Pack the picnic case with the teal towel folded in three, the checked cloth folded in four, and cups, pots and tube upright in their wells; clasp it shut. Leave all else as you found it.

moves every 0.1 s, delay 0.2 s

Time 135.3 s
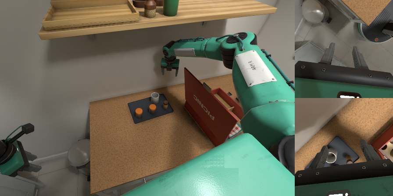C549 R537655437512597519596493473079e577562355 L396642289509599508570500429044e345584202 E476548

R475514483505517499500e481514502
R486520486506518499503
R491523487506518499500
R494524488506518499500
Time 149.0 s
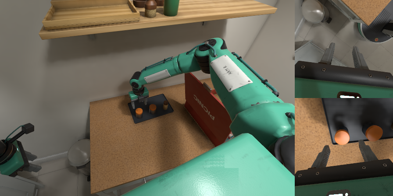C549 R488680386501600500592499539071e558570357 L396642289509599509570500429044e346584203 E476548

hold
hold
R502499499
hold
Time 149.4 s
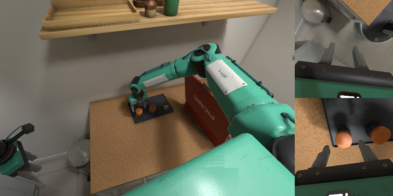C549 R488685386500600500592500540071e556573357 L396642289509599509570500429044e346584202 E476548

hold
R503500499
hold
hold
R501499500
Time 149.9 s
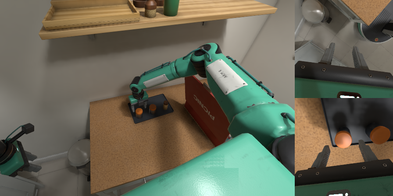C549 R488685386500600500592500539071e556573357 L396642289509599509570500429044e346584202 E476548

hold
R501500499
R500511499
R499524499
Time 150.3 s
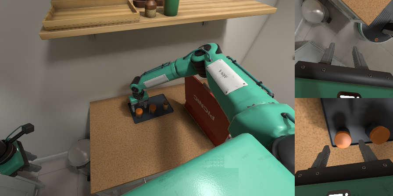C549 R488685386500600500592500539071e557573357 L396642289509599509570500429044e346584202 E476548

R499529499
R500524499
R501514499
R501505499
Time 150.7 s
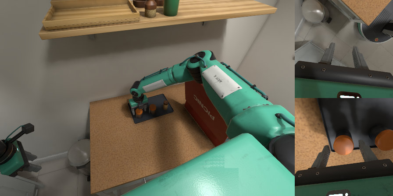C549 R488695386500600500592500540071e554580356 L396642289509599509570500429044e346584202 E476548

R501500499
R501499499500500500469
hold
hold
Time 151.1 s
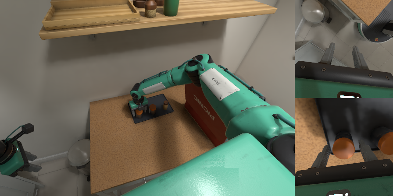C549 R488698386500600500592500540071e553583355 L396642289509599509570500429044e346584202 E476548

hold
R501498499
R501489499e499492502
R501476500500500500490e505482503
R501461500e508476505
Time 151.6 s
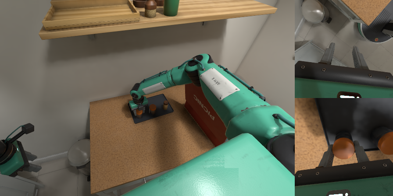C549 R488697386500600500592500540048e553583355 L396642289509599509570500429044e346584202 E476548

R503452500e512471505
R506447506e515470504
R512448513e518470502
R519455523
